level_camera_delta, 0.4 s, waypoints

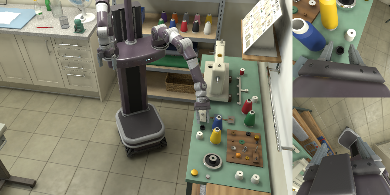R -290 1087 1509, 1 99 -14, -89 7 44, 94. L 300 1358 1259, 4 69 -72, -100 0 -5, 49. Base. Camera 1418, -3 67 74, 100 4 0

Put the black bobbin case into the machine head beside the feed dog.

R500500500500500500500 L500532493500500500500 B500500500
